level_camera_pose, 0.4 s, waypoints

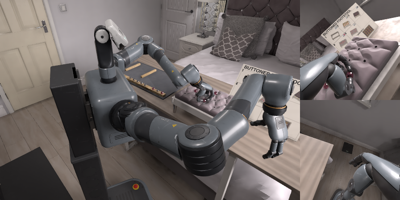R 406 524 512, -16 89 42, 34 45 -83, 96, tips 17 -13 122, 29 102 125, 6 107 124, -18 107 121. L 293 623 899, 0 100 0, -89 1 -45, 6, tips 17 -30 107, 25 -61 109, 6 -45 64, -13 -42 57. Base. Camera 767, -1 56 83, 100 2 0
R601631378484589542534545417096t500500500i500500500m500500500r500500500 L573656475500600500411501455006t500500500i500500500m500500500r500500500 B500500500

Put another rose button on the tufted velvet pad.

R602631378484590541535545417096i501503498 L573656475501600500411501455003t500499500i500501500r500501500
